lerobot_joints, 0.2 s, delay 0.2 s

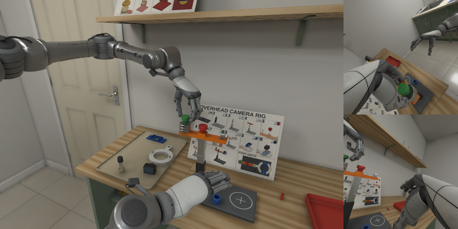R joints 32 17 -49 84 -28 -21 86, 709 78 224, 46 59 -66, 75 14 64, 104, tips 9 -10 133, 25 112 135, 6 113 135, -11 113 131. L joints 60 79 -61 109 87 -48 5, 657 339 334, -1 0 -100, -77 63 1, 41, tips 14 -22 134, 26 -80 135, 7 -79 135, -11 -44 68. Torso joints 862. Base. Camera 640 -343 624, -5 92 -38, 100 5 -1
{"right_j1.pos": 31.7, "right_j2.pos": 16.7, "right_j3.pos": -49.0, "right_j4.pos": 84.1, "right_j5.pos": -27.8, "right_j6.pos": -20.6, "right_j7.pos": 86.2, "right_grip.pos": 100, "right_thumb_x.pos": 8.8, "right_thumb_y.pos": -10.0, "right_thumb_z.pos": 133.1, "right_index_x.pos": 24.8, "right_index_y.pos": 112.3, "right_index_z.pos": 134.9, "right_middle_x.pos": 6.5, "right_middle_y.pos": 112.8, "right_middle_z.pos": 135.3, "right_ring_x.pos": -11.4, "right_ring_y.pos": 113.2, "right_ring_z.pos": 131.3, "left_j1.pos": 60.0, "left_j2.pos": 78.9, "left_j3.pos": -61.0, "left_j4.pos": 109.1, "left_j5.pos": 87.2, "left_j6.pos": -48.1, "left_j7.pos": 5.3, "left_grip.pos": 40, "left_thumb_x.pos": 13.9, "left_thumb_y.pos": -22.2, "left_thumb_z.pos": 134.0, "left_index_x.pos": 25.6, "left_index_y.pos": -80.5, "left_index_z.pos": 135.3, "left_middle_x.pos": 7.1, "left_middle_y.pos": -78.8, "left_middle_z.pos": 135.4, "left_ring_x.pos": -11.1, "left_ring_y.pos": -44.4, "left_ring_z.pos": 67.6, "t1.pos": 862.2, "forward.pos": 0.0, "left.pos": 0.0, "turn_left.pos": 0.0}

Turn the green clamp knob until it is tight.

{"right_j1.pos": 31.7, "right_j2.pos": 16.7, "right_j3.pos": -49.0, "right_j4.pos": 84.0, "right_j5.pos": -27.8, "right_j6.pos": -20.6, "right_j7.pos": 86.2, "right_grip.pos": 100, "right_thumb_x.pos": 8.8, "right_thumb_y.pos": -9.9, "right_thumb_z.pos": 133.1, "right_index_x.pos": 24.9, "right_index_y.pos": 112.2, "right_index_z.pos": 134.9, "right_middle_x.pos": 6.5, "right_middle_y.pos": 112.7, "right_middle_z.pos": 135.4, "right_ring_x.pos": -11.4, "right_ring_y.pos": 113.0, "right_ring_z.pos": 131.4, "left_j1.pos": 57.2, "left_j2.pos": 75.6, "left_j3.pos": -62.1, "left_j4.pos": 118.9, "left_j5.pos": 50.1, "left_j6.pos": -67.1, "left_j7.pos": 70.3, "left_grip.pos": 38, "left_thumb_x.pos": 14.6, "left_thumb_y.pos": -23.5, "left_thumb_z.pos": 134.1, "left_index_x.pos": 25.6, "left_index_y.pos": -77.5, "left_index_z.pos": 135.3, "left_middle_x.pos": 7.1, "left_middle_y.pos": -76.9, "left_middle_z.pos": 135.4, "left_ring_x.pos": -11.1, "left_ring_y.pos": -43.6, "left_ring_z.pos": 70.5, "t1.pos": 862.2, "forward.pos": 0.0, "left.pos": 0.1, "turn_left.pos": 0.0}
